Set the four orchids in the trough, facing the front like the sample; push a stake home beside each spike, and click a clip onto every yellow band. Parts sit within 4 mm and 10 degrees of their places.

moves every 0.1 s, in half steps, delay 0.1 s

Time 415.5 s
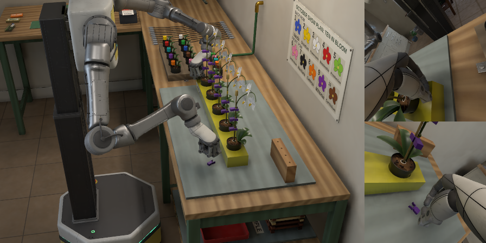C533 R517774621497600500584503446000t519542618i520561618m507547577r489543569e417739599 L513773779514598485578499563000t519454620i520445621m507451567r489453560e461702849

R497474495515440509500 Lt503473487
R498478494515440509500 Lt503473487
R497482495515440509500 Lt503473487
R495488495512438507500 Lt503473487
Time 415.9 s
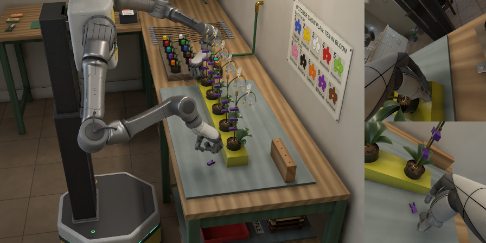C533 R516768620490599506599511488013t516530622i518571623m507547580r489544572e415723586 L513773779514598485578499563000t519454620i520445621m507451567r489453560e461702849

R495490497509438504500 Lt503473487
R493492498504440501500 Lt503473487
R491494498503440497500 Lt503473487
R490498501502438491500 Lt503473487
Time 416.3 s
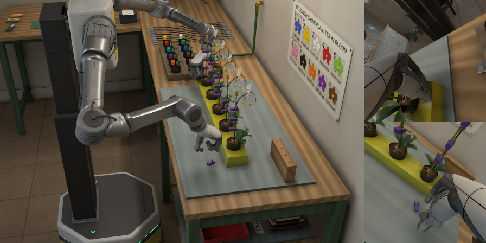C533 R514767619483598505592514537013t516530622i518571623m507547580r489544572e418704576 L513773779514598485578499563000t519454620i520445621m507451567r489453560e461702849

R490500501501440487500 Lt503473487
R490502503498442484500 Lt503473487
R492502502499442482500 Lt503473487
R492504502499444480500 Lt503473487
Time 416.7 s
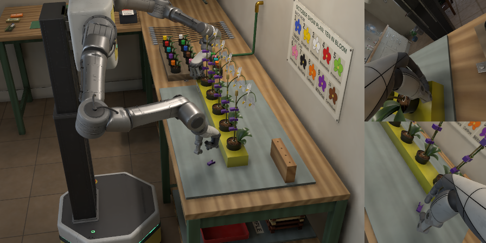C533 R513767618490600499572508569013t516530622i518571623m507547580r489544572e420699574 L513773779514598485578499563000t519454620i520445621m507451567r489453560e461702849

R493506504498444478500 Lt503473487
R493508504500444475500 Lt503473487
R497508505499444473500 Lt503473487
R499508504499446471500 Lt503473487
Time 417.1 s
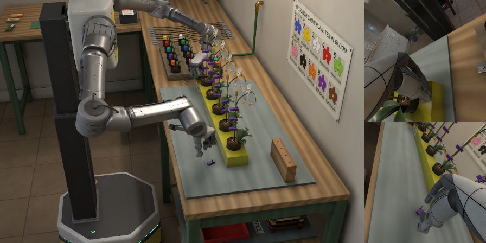C533 R512769619510599499535498594013t516530622i518571623m507547580r489544572e420699574 L513773779514598485578499563000t519454620i520445621m507451567r489453560e461702849

R501510504499446471500 Lt503473487
R503512503500448469500 Lt503473487
R505512505502448468500 Lt503473487
R505512505503448466500 Lt503473487
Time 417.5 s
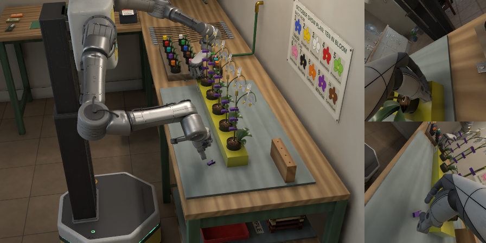C533 R513771619528596505501495600013t516530622i518571623m507547580r489544572e420703575 L513773779514598485578499563000t519454620i520445621m507451567r489453560e461702849

R509514504503448466500 Lt503473487
R509516504505450465500 Lt503473487
R511518503508450467500 Lt503473487
R513518503510452468500 Lt503473487
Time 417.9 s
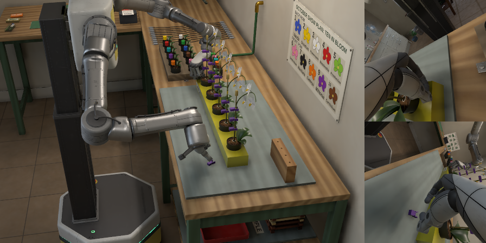C533 R516774621548584525459496591013t516530622i518571623m507547580r489544572e422713580 L513773779514598485578499563000t519454620i520445621m507451567r489453560e461702849

R513520501513454472500 Lt503473487
R509518502511464478500 Lt503473487
R506516500507474486500 Lt503473487
R502510501502486493500 Lt503473487
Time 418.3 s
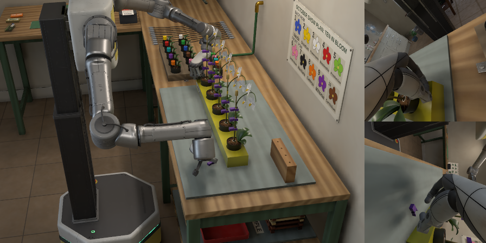C533 R518777621552572545435499576013t516530622i518571623m507547580r489544572e428718583 L513773779514598485578499563000t519454620i520445621m507451567r489453560e461702849

R501502502 Lt503473487
Lt503473487
Lt503473487
Lt503473487
